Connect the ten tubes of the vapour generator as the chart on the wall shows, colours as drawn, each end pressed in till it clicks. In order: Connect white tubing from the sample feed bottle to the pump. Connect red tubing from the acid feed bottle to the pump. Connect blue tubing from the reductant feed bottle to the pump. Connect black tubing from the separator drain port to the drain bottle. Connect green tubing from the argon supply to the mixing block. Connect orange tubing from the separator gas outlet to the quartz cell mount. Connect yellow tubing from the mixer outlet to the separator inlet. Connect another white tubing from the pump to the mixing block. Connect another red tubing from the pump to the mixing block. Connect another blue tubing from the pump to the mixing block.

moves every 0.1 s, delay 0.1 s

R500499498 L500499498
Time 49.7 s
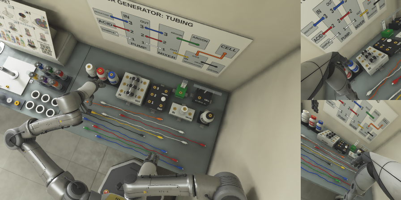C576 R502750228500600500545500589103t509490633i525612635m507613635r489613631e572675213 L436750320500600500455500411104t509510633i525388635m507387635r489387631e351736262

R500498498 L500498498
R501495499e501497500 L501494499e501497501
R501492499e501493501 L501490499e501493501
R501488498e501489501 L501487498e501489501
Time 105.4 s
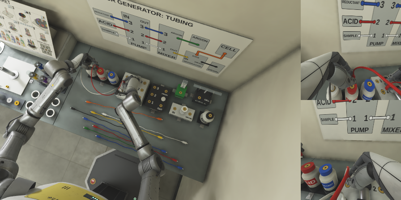C576 R468781349450582529547498588000t517539634i518561636m507548568r489547560e508737227 L429762365557582490481501402000t517461635i521439636m507451568r489453560e353731267

R497509501t504513496i501485495 L499515501t503473489
Rt504511497i501488496 L500506499t502480493i503517494
Rt504511497 Lt502486496i502511497
Rt504511497 Lt502486496i502511496
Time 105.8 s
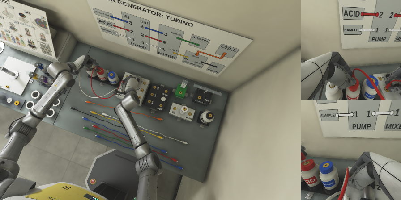C576 R466784349450582529547498588000t517538634i517561636m507548568r489547560e506737228 L428766366557582491482501402000t517461635i517438636m507451568r489453560e354732267

Rt504512497 Lt501486496i502513496
Rt505512496i502488496 Lt502486496
R501499499t505512496
R502499499t505512496 L502498498
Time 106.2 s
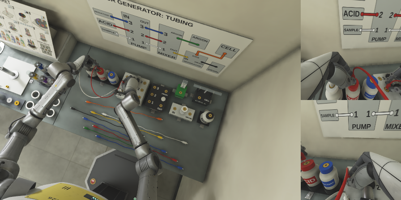C576 R467784349450582529547498588000t517538634i517561636m507548568r489547560e506737228 L428766366556582491482501402000t517460635i517437636m507451568r489453560e354732267

R503499498t504512497 Lt502486495i502514495
Rt504512497 Lt502485495
Rt504512497 Lt501485495
Rt505512496
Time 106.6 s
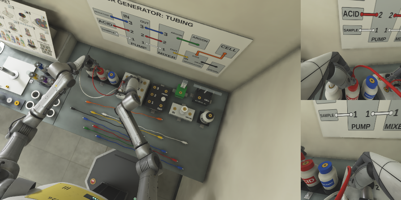C576 R467784349450582529547498588000t516538635i517561636m507548568r489547560e506737227 L429766365556582491482501402000t517461635i517438636m507451568r489453560e354732267

Rt505512496
Rt505512496
Rt504512496
Rt504512497
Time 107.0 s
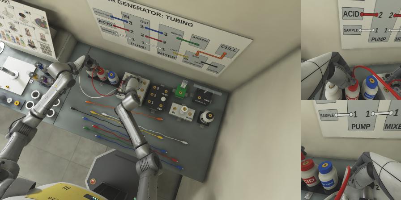C576 R467784349450582529547498588000t517538634i517561636m507548568r489547560e506737227 L429766365556582491482501402000t517461635i517438636m507451568r489453560e354732267

Rt504512497
Rt505512497
Rt505512496
Rt505512496
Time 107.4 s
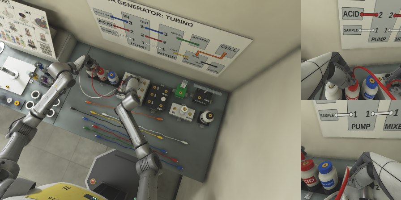C576 R467784349450582529547498588000t516538635i517561636m507548568r489547560e506737227 L429766365556582491482501402000t517461635i517438636m507451568r489453560e354732267

Rt505512496
Rt505512496 L501501499
R500500498499500500500t505512496 L501504499501500499500
R500501498t505512497 L500504499
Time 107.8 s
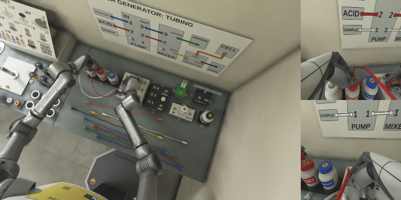C576 R467784349450582528547498588000t517538634i517561636m507548568r489547560e506737228 L429767365557582491482502402000t517461635i517438636m507451568r489453560e354733266

R500502499t505512497 L500503499
R500502499t505512497 L500502499
R500502499t505512496 L501502499
R501503498t505512496 L500503498
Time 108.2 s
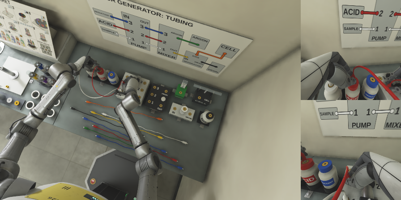C576 R467785349450582528547499588000t517538635i517561636m507548568r489547560e506737228 L429769366557582491482502402000t517461635i517438636m507451568r489453560e354733266

R501504498t505513496 L500504498
R501504499t505515495i503484494 L501504499t502483495i503516495
Rt505517494i503482493 Lt502481493i503518493
Rt505520493i503480492 Lt503478492i504521492
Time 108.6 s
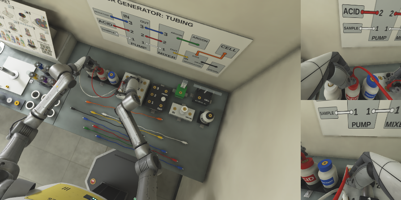C576 R467786349450582528547498588000t517539634i518561636m507548568r489547560e505737228 L429769366557581492482503402000t517460635i517438636m507451568r489453560e355733266

Rt506522491i504478490 Lt503476491i504523490
Rt506524490i505475489 Lt503474490i504525489
Rt506524490 Lt503473489i503526488
Lt503473489
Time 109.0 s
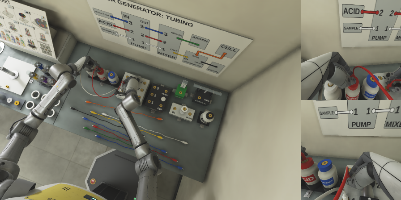C576 R467786349450582528547499588000t517539634i517561636m507548568r489547560e505737228 L429769366557581492482503402000t517460635i517438636m507451568r489453560e355733266

Lt503473489
Lt503473489
Lt503473489
Lt503473489
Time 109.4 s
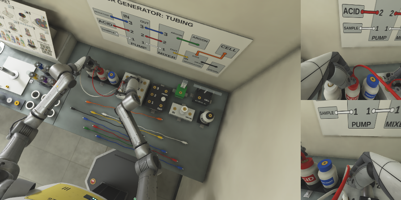C576 R467786349450582528547499588000t517540634i517561636m507548568r489547560e505737228 L429769366557581492482503402000t517460635i517438636m507451568r489453560e355733266

Lt503473489
Lt503473489
Rt506531486i507468484 Lt505465484i507533483
R501504498t506533484i507466482 Lt505463482i507535481
R501505498 Lt505463482
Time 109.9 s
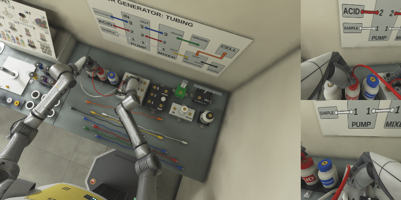C576 R467786349450582528547498588000t517540634i517561636m507548568r489547560e505737228 L429769366557581492482503402000t517460635i517438636m507451568r489453560e355733266

R501507499 L500504499t505463482
R500508499 L501506499t505463482
R500508499 L501507499t505463482i507536481
R501510499 L501508499t505463482
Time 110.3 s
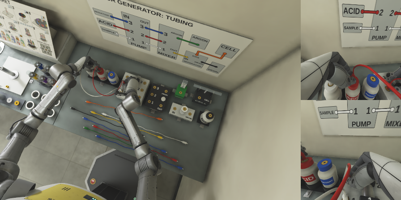C576 R467787349450582529547498588000t517540634i517561636m507548568r489547560e505737228 L429770366558581492482503402000t517459635i518438636m507451568r489453560e355733266

R501510499e502498503 L501509499t505463482
R501510499t504532485i507464481e505497503 L501509499t505463482
R501510499t504532485e504498503 L501509499t505463482
R501508499t504533484i507465481e503498502 Lt505463482
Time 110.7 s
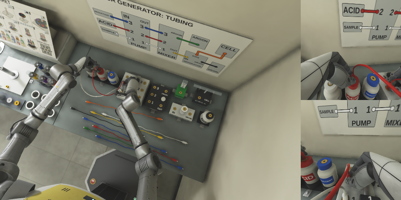C576 R467788349450582529547498588000t517540634i517561636m507548568r489547560e507736229 L429771366558581492482503402000t517459635i517438636m507451568r489453560e355733266

Rt504533484 Lt505463482
Rt504533484 L501506499t505463482
Rt504533485 Lt505463482
Rt504533484 Lt505463482
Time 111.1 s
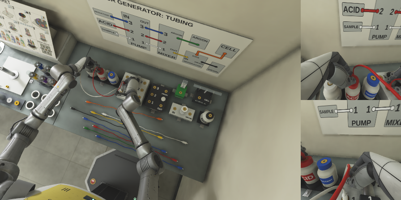C576 R467788349450582529547498588000t517540634i518561636m507548568r489547560e507736229 L429771366558581492482503402000t517459635i517438636m507451568r489453560e355733266

Rt504533484 Lt505463482
R501505499t504533484 L501503499t505463482
R501502499t504533484 L500500498t505463482
Rt504533484 L500499498t504463482
R501502499t503529488i506470485 Lt504468486i506531485
Rt501513496i502487495 Lt501486495i502514495
